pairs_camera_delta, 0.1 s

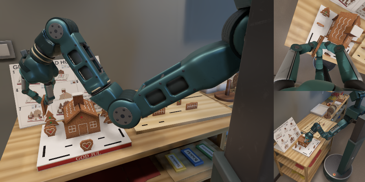R -296 26 602, -17 76 62, 95 -5 32, 5, tips 0 -14 152, 8 4 151, -8 5 150. Base. Camera 448, -2 -93 -36

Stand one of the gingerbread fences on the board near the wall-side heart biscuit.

position x=-26 y=+53 z=+9 rotation rx=-0.5 ry=-2.3 rz=-1.5 grip=-5 thumb thumb_x=+0 thumb_y=+12 thumb_z=-6 index index_x=-6 index_y=-10 index_z=-6 middle middle_x=+2 middle_y=-7 middle_z=-3 | base forward=+0 left=+0 turn_left=+0.0
